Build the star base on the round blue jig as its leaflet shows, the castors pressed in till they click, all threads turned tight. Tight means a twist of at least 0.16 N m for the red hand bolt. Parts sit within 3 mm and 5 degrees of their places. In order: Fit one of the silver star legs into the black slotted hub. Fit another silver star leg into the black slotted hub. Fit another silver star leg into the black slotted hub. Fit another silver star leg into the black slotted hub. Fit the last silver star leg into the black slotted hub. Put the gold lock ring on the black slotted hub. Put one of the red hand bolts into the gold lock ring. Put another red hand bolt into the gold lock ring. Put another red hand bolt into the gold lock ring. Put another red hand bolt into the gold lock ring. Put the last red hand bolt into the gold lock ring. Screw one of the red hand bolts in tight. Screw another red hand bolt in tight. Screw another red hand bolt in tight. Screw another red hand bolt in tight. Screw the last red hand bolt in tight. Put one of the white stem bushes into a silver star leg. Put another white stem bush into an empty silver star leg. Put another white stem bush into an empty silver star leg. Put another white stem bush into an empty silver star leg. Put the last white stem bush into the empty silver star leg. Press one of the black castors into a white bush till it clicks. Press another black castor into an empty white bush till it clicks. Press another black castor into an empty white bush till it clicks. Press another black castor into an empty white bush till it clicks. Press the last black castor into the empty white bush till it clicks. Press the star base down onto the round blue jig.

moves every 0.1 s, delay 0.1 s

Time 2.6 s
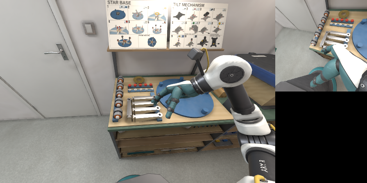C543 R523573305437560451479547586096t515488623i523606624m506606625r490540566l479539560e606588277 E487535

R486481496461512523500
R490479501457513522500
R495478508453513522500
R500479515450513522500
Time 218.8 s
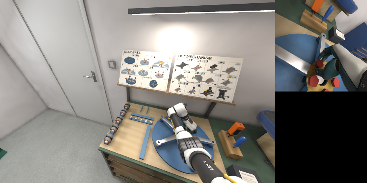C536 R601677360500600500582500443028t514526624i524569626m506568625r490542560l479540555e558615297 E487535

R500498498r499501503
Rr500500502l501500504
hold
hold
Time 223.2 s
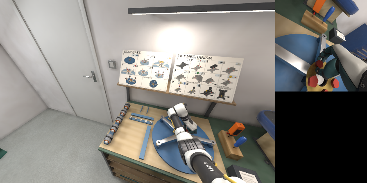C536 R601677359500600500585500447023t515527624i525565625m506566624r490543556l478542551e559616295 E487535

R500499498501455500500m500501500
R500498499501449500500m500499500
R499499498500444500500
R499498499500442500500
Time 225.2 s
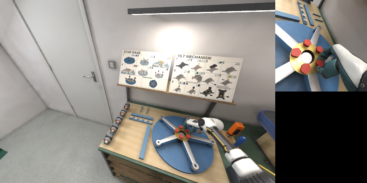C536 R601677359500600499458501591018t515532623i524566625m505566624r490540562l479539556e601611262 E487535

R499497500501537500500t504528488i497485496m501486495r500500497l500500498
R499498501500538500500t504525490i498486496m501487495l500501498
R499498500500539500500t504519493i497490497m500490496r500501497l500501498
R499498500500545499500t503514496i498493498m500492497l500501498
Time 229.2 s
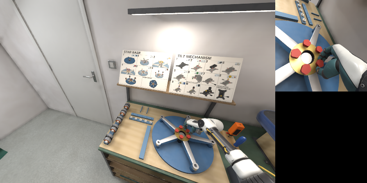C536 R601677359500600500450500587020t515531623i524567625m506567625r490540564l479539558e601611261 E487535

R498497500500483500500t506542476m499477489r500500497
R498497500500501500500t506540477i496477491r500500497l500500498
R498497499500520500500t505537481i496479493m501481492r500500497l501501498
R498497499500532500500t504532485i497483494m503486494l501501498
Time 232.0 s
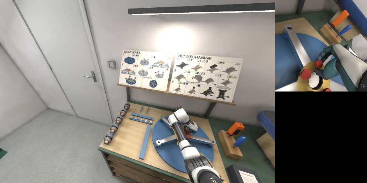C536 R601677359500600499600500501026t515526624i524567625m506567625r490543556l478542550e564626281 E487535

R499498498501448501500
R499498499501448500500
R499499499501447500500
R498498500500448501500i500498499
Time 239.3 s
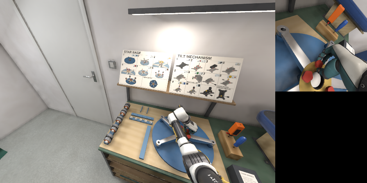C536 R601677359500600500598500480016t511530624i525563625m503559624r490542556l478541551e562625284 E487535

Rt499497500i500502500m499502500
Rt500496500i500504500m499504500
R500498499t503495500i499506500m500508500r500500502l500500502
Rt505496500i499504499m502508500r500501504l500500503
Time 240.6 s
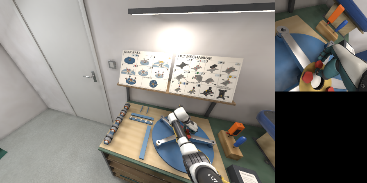C536 R601677359500600500598500480029t515525625i524569626m506569625r490541565l479539559e562625284 E487535

R499498499500476500500
R499498498500484500500
R499498499
hold
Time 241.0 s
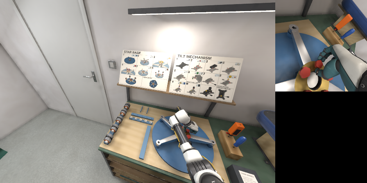C536 R601677359500600499600500503029t515525625i524569626m506569625r490540566l479539560e565628278 E487535

Rt500506500i500494500m500495500
hold
Rt500501500i500494500m500495500
Ri500498500m500495500
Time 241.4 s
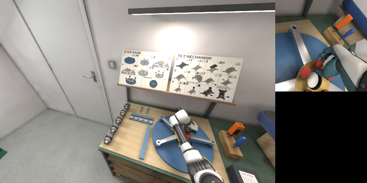C536 R601677359500600499600500503023t515527625i524565626m506565625r490540566l479539560e565628278 E487535

Rt501507498i499496499m500498499
Rt502524492i498489496m500492496r500500498l500501498
Rt504538484i497482493m499485492r500500497l501500497
Rt506542480i497479491m499482491r500500497l501501497
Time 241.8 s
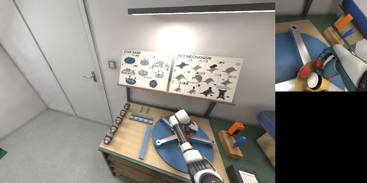C536 R601677359500600499600500503020t514528624i524563626m506563625r490540565l478539558e565628278 E487535

R500498499500506500500r500500497l501501497
R500498499500522500500t506537483i497480492m500485493r500500497
R500498500500537500500t507540480i496479491m500485492r500500497l500500498
R500498500500544499500r500500497l500500498
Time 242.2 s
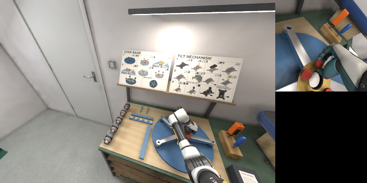C536 R601677360499600500599501484017t511530624i525563625m505561624r490540561l479540555e564626282 E487535

R500497499500538499500i495480492l500500498
R500497498500522500500t514539481m499483492r500501498l500501498
hold
Rt518539481r500501498l500501498
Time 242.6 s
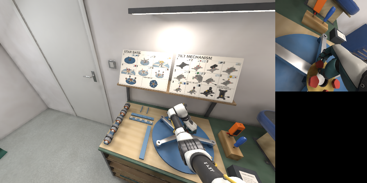C536 R601677359500600500583500444016t506531623i524562625m504562624r490541558l479541552e559617295 E487535

hold
Rt516535485i497483493m502485493
Rt506516496i499492498m501494498l500500501
Rt499500500i500501500m499501500r500500501
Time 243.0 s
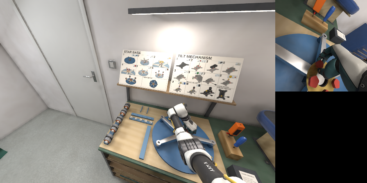C536 R601677359500600500583500444016t508530623i524562625m505562624r491541556l478541551e559616296 E487535

Rt499498500i499503500m499503500
Rt499496499i499505500m499505500
Rt503495500i499506500m501507501r500500503l501498502
Rt507496500i500504500m502503501r500500504l501498503
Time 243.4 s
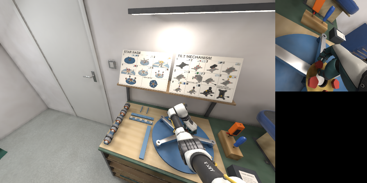C536 R601677359500600500583500444025t506526623i524566625m504566624r491541557l478541552e559616296 E487535

Rt507499501m502502500r500499503l500499502
Rr499500502l500500502
Rt502501500r499500502l500500503
Rr500500502l500500503
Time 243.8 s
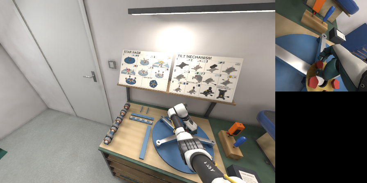C536 R601677359500600500583500444030t513524624i524569625m506569625r490541561l478540555e559616296 E487535

Rt501501500r500500502l500500503
Rr500500502
Rr500500502
R499498499500493500500r500500502l501500501
R499498499500477500500
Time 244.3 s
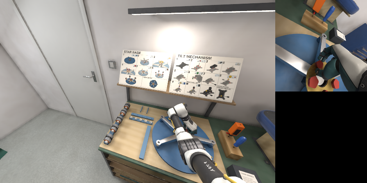C536 R601677359500600500583500445029t514525624i524569625m506569625r490540565l478539559e559616296 E487535

R499498498500462500500
R500498498500452500500
R500498498501447500500
R500498498501443500500
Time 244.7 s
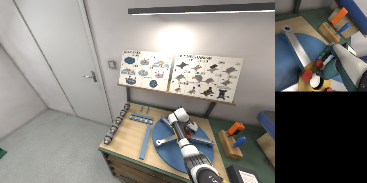C536 R601677359499600499600500497029t514525624i524569625m506569625r490540566l479539560e563626282 E487535

R499499499501443500500
R500498500501442500500
R500498500501445500500
R499498500501461500500
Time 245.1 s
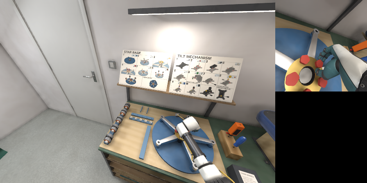C536 R601677359500600499571500570029t515525624i524569625m506569625r490540566l479539560e578629263 E487535

R499498500501483501500
R499498500500496501500
Rt500503500i500497500m501498500
Rt500504500i500495500m501496500
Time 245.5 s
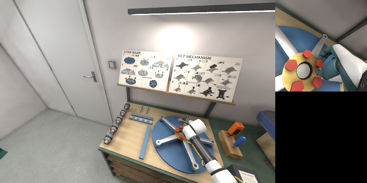C536 R601677359500600500552500585029t515525624i524569625m506569625r490540566l479539560e586625257 E487535

hold
Rt500504500i500501500m500496500
Rt500499500m500496500
Rt501510497i499493498m499496498r500500499l500500499
Rt503524492i498486496m499490496r500500497l500500497
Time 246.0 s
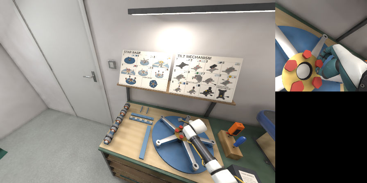C536 R601677359500600500552500585023t515528624i524568625m507565625r490540566l479539560e587625257 E487535

Rt503524491i498486496m499490495
R499498500500501500500t503527490i498485496m500489496r500500497l501500497
R499498500500514500500t503526490r500500497
R499498501500531500500i498484495l501501498
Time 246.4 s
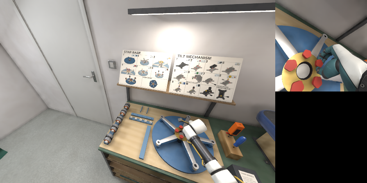C536 R601677359500600500554500584018t515531624i524565625m506562624r490540562l479539556e586625257 E487535

R498499501500542500500i497485495m500491496r500500497l500500498
R499499500499543499500t507530487i496484494m500489494l500500498
R499498500499531499500t512533485i496483494m499486493r500501497l500500498
R500498499t515536483i496482493m499483492l500501498
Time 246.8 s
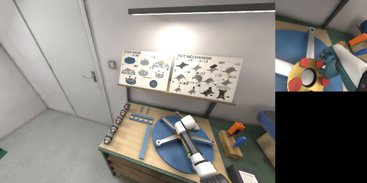C536 R601677359500600500590500544016t506532622i525563625m507563624r490540559l479540554e575629266 E487535

Rt518536483i496482493
Rt519536482r499501498l500501499
Rt519536482l500501499
R500498498500501500500t512523492i497489496m499490495r500501500
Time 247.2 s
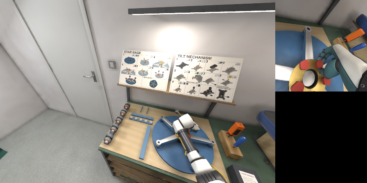C536 R601677359500600500592500539015t506532622i525562625m507563624r490542557l478541552e572630268 E487535

Rt502504499i499498499m500498499r501500501l500499500
Rt500498500i500502500m500502500l500499501
Rt500496500i500504500m500503500
Rt502494500i500505500m500505500r500499501l501500502
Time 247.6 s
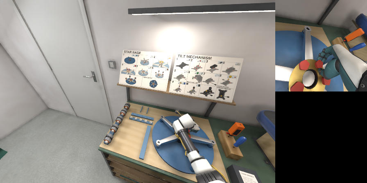C536 R601677359500600500592500538020t505530623i526565625m507564624r491542557l478541552e572630268 E487535

Rt506494501i499505500m500503501r500498503l501499504
Rt507497502i498502501m500502501r499499506
Rt506499502
R499498500t504500501i499499500r500500504l500500502
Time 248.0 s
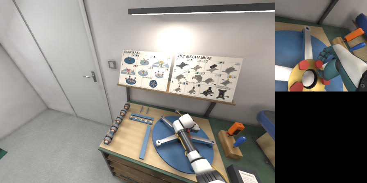C536 R601677359500600500593500538030t511524624i524569625m507568625r490540562l479540556e572630268 E487535

Rr500500502
Rr500500502l500500502
Rr500500502l500500502
Rt501500500
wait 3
R499499500
hold
R499499500
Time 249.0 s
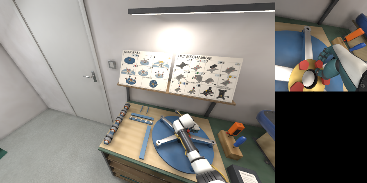C536 R601677359500600500592500538029t515524625i524568625m507568625r490540566l478540559e572630269 E487535

hold
hold
R499490499i500501500m500501500
R496482499
R482478499
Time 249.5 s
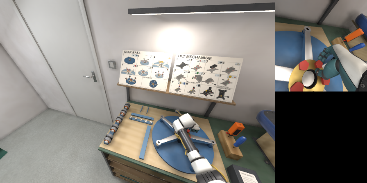C536 R601675359500600500592500538030t515524625i524569625m507569625r490540566l478540559e572629269 E487535

R467481498
R455487499
R453493499
R463500499
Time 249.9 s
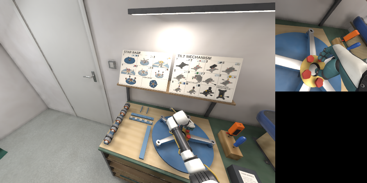C536 R587669359500600500592500538030t515524625i524569625m507569625r490540566l478540559e565632269 E487535

R478504499500496500500
R491504499500478500500
R498501499500458500500
R501499498500446500500
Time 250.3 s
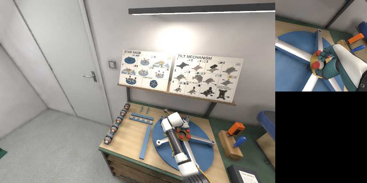C536 R580671359500600500583500555030t515524625i524569625m507569625r490540566l478540559e559634267 E487535

R500498498500444501500
R499498499500443501500
R498497500501447501500
R498497500501465501500
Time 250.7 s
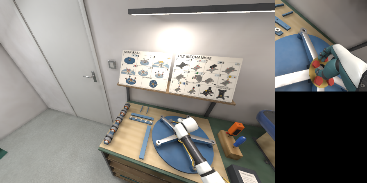C536 R579671359500600499521501598030t515524625i524569625m507569625r490540566l478540559e578630256 E487535

R499497500501485501500
hold
hold
hold
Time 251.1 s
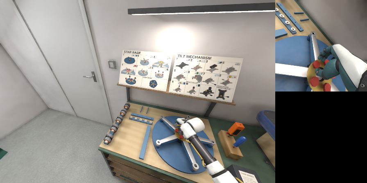C536 R579671359499600500499500600030t515524625i524569625m507569625r490540566l478540559e587625255 E487535

R498504500
R497510501500500499500i500499500
R497513501
R498512500500497499500
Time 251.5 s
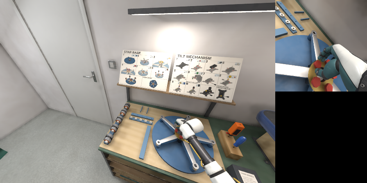C536 R579674359500600500499500600030t515524625i524569625m507569625r490540566l478540559e586626255 E487535

R499507499500483500500
R500502500500467500500
R501498500501458500500
R500498500501456500500
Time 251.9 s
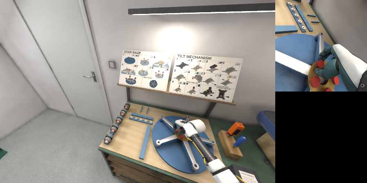C536 R579677359501600500469501595030t515524625i524568625m507569625r490540566l478540559e588625257 E487535

R499497500500456500500t500505500i500496500m500496500
R499497501499455500500m500495500
R499497501500454500500t500502500i500501500m499500500
R498498500500463501500t501510497i499496498m499496498r500500499
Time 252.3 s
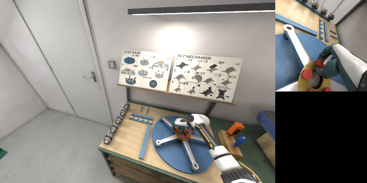C536 R579677360501600500420501559023t515528625i524566625m507566625r490540566l478540559e591618267 E487535

R498497499500481501500t502519493i499491497m499492496r500500497l501500498
R498497499500505500500t502529489i498487496m500488495
R498497499500527500500t503535485i498484495m500485494r500500497l501500497
R498497499500540500500t503535484i498484495m500485494r500500497
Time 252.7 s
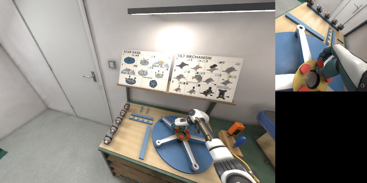C536 R579677359500600500411500546019t516530624i523564624m506565624r490540563l479540557e588617274 E487535

R498497499501544500500m499484494r500500497l500500498
R498497500501543500500t503528489i498488496m499487495r500500497l500500498
R498497500501544500500t504525490m499488495r500500497l500500498
R498497501501544499500t504520494i498492498m500491497l500501498
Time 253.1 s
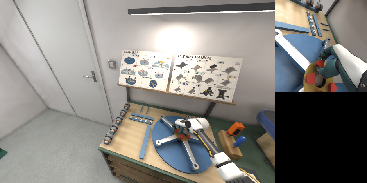C536 R579677359500600499453500588019t514531624i524564625m506565625r491540560l479540554e592620261 E487535

R498497501501546499500t504513496i499495499m500494498r500501498l500501498
R499497501500550499500t503510497i499496499m500496499l500501498
R499498500500552500500t503508498i499497499m500497499r499501498
R499498500500554499500t502508498m500496499r499501499l500501499
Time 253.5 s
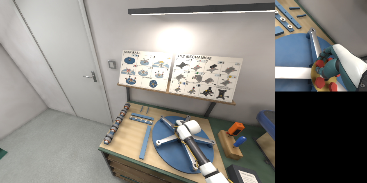C536 R579677360499600499517501599020t515530624i524565625m506566625r491541557l479541552e581629255 E487535

R499498500500554499500t502512497i499495499m500495498
R499498500500554499500t502516495i499493498m500493497r500502499
R499498500500554499500t502517495i499492498m500492497
R500498500500553499500
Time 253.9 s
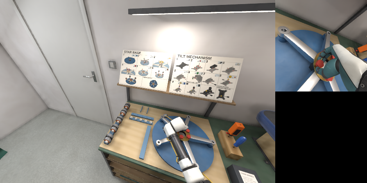C536 R579677360499600500579501561020t515530624i524564625m506565625r490542556l478542551e563635262 E487535

R500497500500554499500
R500497499499554499500t503516495i498493498m500493498
R500497499499554499500
R500497499499553499500t503514496i498494498m500494498
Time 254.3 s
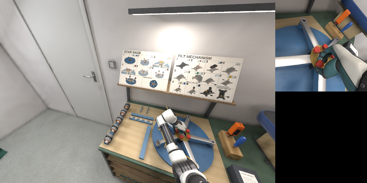C536 R579677360499600500599501490020t516530624i524564625m506565625r490543556l478542551e550631279 E487535

R499497499500545499500t501509498i499496499m500496499
R499497499500526500500t500502500i500499500m500499500
R499497498500501500500t500498500i501501500m500502500
R499498498500473500500t500497500i500503500m500503500
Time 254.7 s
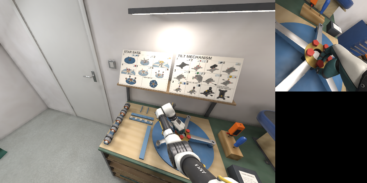C536 R579677359500600500582500443022t515529625i524565625m506566625r490543556l478542551e547620294 E487535

R499498498500455500500
R499499498500448500500
R499498499501447500500m500499500
R499499499501447500500t500499500m500499500r500499502l500499501
